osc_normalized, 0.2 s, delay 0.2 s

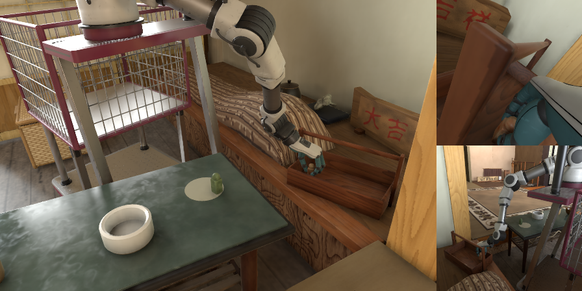R 658 368 346, 10 12 -99, 94 32 13, 19, tips 15 26 125, 21 59 126, 4 60 126, -12 53 122. Camera 1154 -532 1002, -65 59 -48, 69 72 -6

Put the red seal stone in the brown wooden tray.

[0.002, 0.008, -0.047, 0.000, 0.000, 0.000, 0.91, 0.000, 0.000, 0.000, 0.000, 0.000, 0.000, 0.000, 0.000, 0.000, 0.000, 0.000, 0.000]
